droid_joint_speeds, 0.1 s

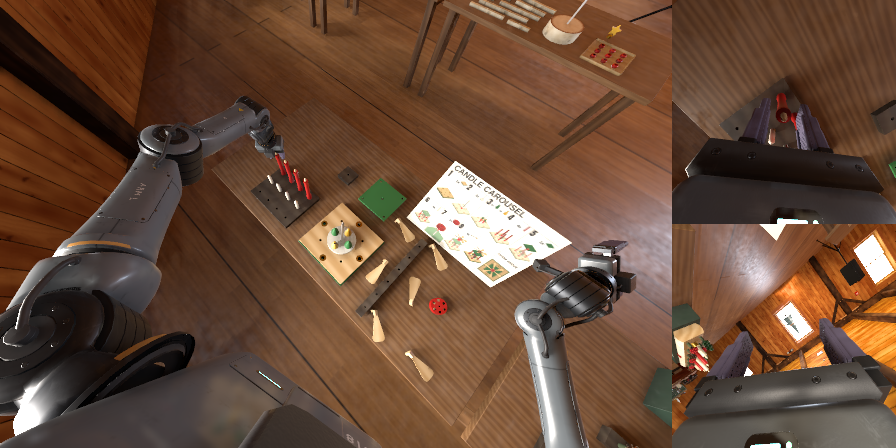R joints 19 42 -30 100 51 -60 54, 620 -487 397, 73 -61 -31, 68 56 48, 94. L joints 70 42 -103 37 -49 3 -59, 610 544 153, 22 13 -97, 49 -87 0, 38. Torso joints 570. Base. Head 30 69. Camera 208 28 917, 31 18 -93, 50 -87 0

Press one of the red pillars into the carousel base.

[0.00, 0.00, 0.00, 0.00, 0.00, 0.00, 0.00, 0.00, 0.00, -0.01, 0.00, -0.02, 0.00, 0.01, 0.00, 0.59, 0.000, 0.000, 0.000, 0.00, 0.00, 0.00]
